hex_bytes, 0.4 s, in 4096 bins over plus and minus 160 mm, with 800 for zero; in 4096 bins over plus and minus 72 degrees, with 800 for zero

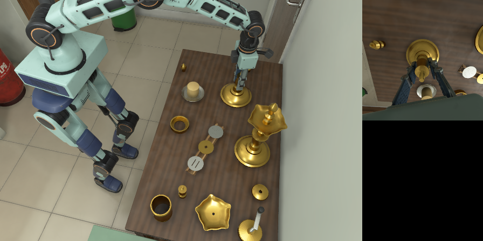R 232 838 728, 1 100 1, 11 1 -99, 36. Base. Camera 932, -1 84 54, 100 1 0

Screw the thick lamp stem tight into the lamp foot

8038008077F980ACECCBD800800800
